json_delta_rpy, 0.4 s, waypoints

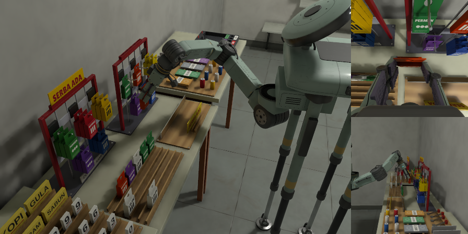R 753 54 1003, 50 -5 -87, -11 -99 0, 51. Base. Camera 368 1159 1729, 18 -79 -59, -97 -23 0

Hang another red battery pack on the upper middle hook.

{"arm": {"position": {"x": 12.1, "y": -146.5, "z": 26.5}, "rotation": {"roll": 0.0, "pitch": 0.0, "yaw": -0.5}, "grip": 0.41}}
